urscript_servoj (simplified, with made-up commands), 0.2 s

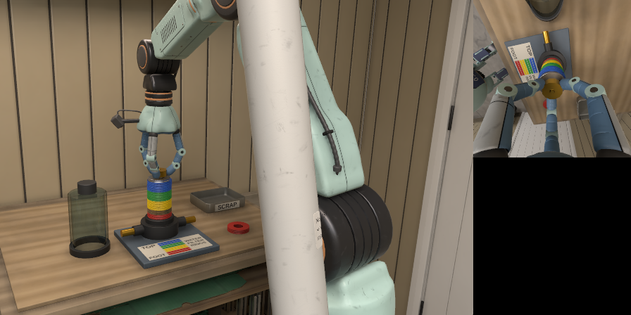R joints 21 13 94 4 64 42, 441 -166 997, 0 0 -100, 43 -90 0, 27, tips 0 -21 146, 18 12 146, -19 10 146. Torso joints 190. Base. Camera -232 549 1275, 53 -81 -24, -83 -55 4
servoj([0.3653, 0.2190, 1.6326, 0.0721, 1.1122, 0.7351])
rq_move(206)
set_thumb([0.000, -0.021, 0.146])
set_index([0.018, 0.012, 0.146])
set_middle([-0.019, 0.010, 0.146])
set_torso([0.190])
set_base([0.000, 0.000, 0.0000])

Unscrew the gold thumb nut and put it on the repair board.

servoj([0.3605, 0.2190, 1.6292, 0.0644, 1.1157, 0.2715])
rq_move(232)
set_thumb([0.000, -0.008, 0.140])
set_index([0.001, -0.001, 0.136])
set_middle([0.000, 0.001, 0.136])
set_base([0.000, 0.000, 0.0001])
